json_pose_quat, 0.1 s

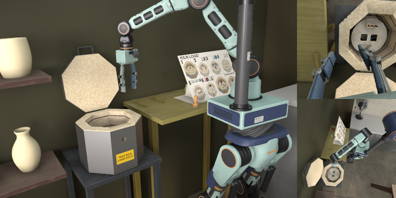R 352 451 1079, 4 1 -100, -43 90 -1, 64. Base. Camera -823 891 1370, 87 -40 -28, -43 -90 -5
{"arm": {"position": [0.352, 0.451, 1.079], "rotation": [0.019, -0.219, 0.976, -0.001], "gripper": 0.064}, "base": [0.000, 0.000, 0.000]}

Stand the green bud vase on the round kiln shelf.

{"arm": {"position": [0.381, 0.405, 1.081], "rotation": [0.017, -0.266, 0.964, -0.004]}}
